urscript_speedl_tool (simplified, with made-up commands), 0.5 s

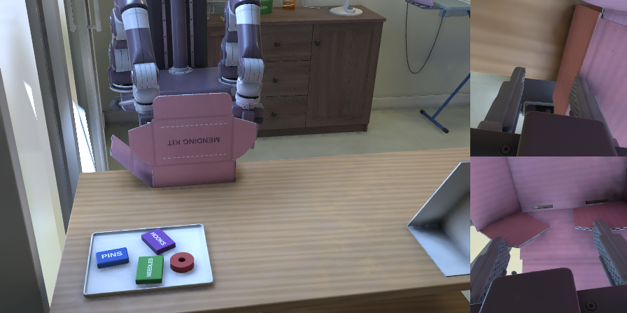R -241 661 1346, -4 99 16, 19 17 -97, 92. L 26 668 1376, -10 99 -2, -98 -11 -17, 50. Base. Camera 1514, 0 46 89, 100 -1 0

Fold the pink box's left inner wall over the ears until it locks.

right: speedl(in_tool([0.000, 0.008, 0.005, -0.04, 0.00, -0.01]), a=5)
right: rq_move(4)
left: speedl(in_tool([-0.001, 0.000, 0.000, 0.00, 0.00, 0.00]), a=5)
left: rq_move(120)
set_base([0.000, 0.000, 0.000])
